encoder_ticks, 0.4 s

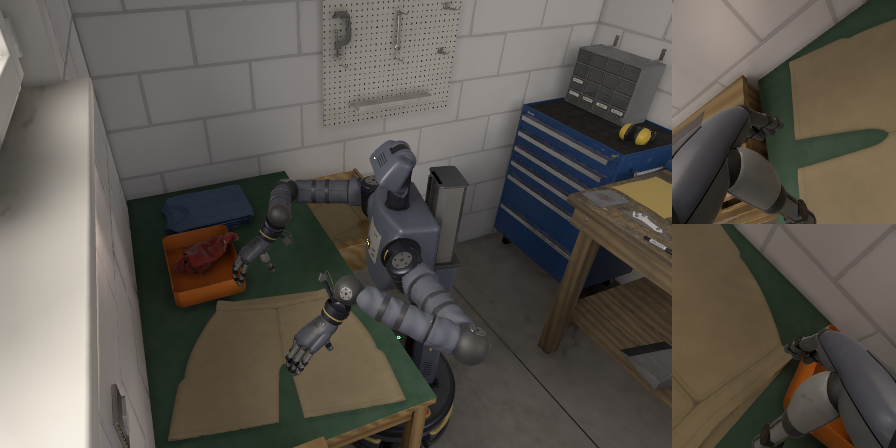R joints 85 19 -72 106 -123 90 -120, 519 34 282, 0 0 -100, 93 36 0, 96, tips 15 -12 123, 21 105 124, 4 106 125, -13 107 122, -28 104 102. L joints 64 104 -41 132 81 -80 53, 385 425 328, 0 0 -100, -93 -36 0, 96, tips 15 12 123, 21 -105 124, 4 -106 125, -13 -107 122, -28 -104 102. Torso joints 539. Base. Camera 458 1252 1333, -13 -81 -58, -99 16 1
3019,2260,1230,3251,650,3068,686,96,15,-12,123,21,105,124,4,106,125,-13,107,122,-28,104,102,2773,3226,1578,3545,2966,1135,2651,96,15,12,123,21,-105,124,4,-106,125,-13,-107,122,-28,-104,102,539,0,0,2048

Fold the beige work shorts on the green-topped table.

3023,2238,1223,3209,639,3066,692,67,15,6,124,21,88,126,4,88,125,-12,89,122,-27,89,109,2747,3127,1599,3451,2920,1111,2597,67,15,-6,124,21,-89,126,4,-90,125,-12,-89,122,-27,-90,109,539,0,0,2048
